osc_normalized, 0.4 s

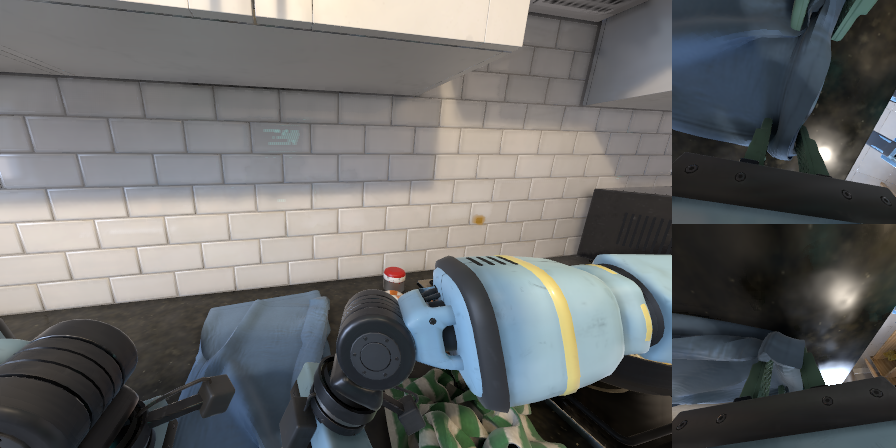R 416 49 930, -10 42 -90, -94 -34 -5, 31. L 382 166 926, 10 -12 -99, -94 -33 -5, 31. Base. Head 0 15. Camera 230 0 1285, 97 0 -26, 0 -100 0

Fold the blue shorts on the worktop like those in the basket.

[0.029, 0.013, -0.003, 0.002, -0.003, -0.001, 0.69, 0.030, 0.006, -0.003, 0.006, 0.003, -0.006, 0.69, 0.000, 0.000, 0.000, 0.000, 0.000]
